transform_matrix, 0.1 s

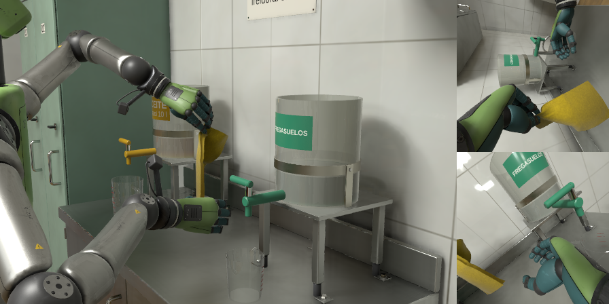R 498 -103 147, 41 86 -30, 90 -43 0, 36, tips 15 21 124, 21 72 125, 4 73 126, -12 73 122, -27 75 109. L 540 64 311, 69 23 -69, -31 95 0, 0, tips 15 -37 125, 21 -51 126, 4 -49 126, -12 -47 122, -27 -49 109. Camera 175 -1169 481, 33 93 -18, 94 -33 -1
right matrix: 0.132 0.902 0.410 0.498 0.274 -0.431 0.860 -0.103 0.953 -0.001 -0.304 0.147; gripper: 0.036; thumb: 0.015 0.021 0.124; index: 0.021 0.072 0.125; middle: 0.004 0.073 0.126; ring: -0.012 0.073 0.122; little: -0.027 0.075 0.109
left matrix: -0.656 -0.311 0.688 0.540 -0.214 0.950 0.226 0.064 -0.724 0.001 -0.690 0.311; gripper: 0.000; thumb: 0.015 -0.037 0.125; index: 0.021 -0.051 0.126; middle: 0.004 -0.049 0.126; ring: -0.012 -0.047 0.122; little: -0.027 -0.049 0.109

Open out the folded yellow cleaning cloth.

right matrix: 0.132 0.902 0.410 0.498 0.274 -0.431 0.860 -0.103 0.953 -0.001 -0.304 0.146; gripper: 0.037; index: 0.021 0.072 0.126
left matrix: -0.656 -0.311 0.688 0.540 -0.214 0.950 0.226 0.064 -0.724 0.001 -0.690 0.310; thumb: 0.017 -0.058 0.117; index: 0.020 -0.041 0.122; middle: 0.005 -0.042 0.123; ring: -0.012 -0.048 0.122
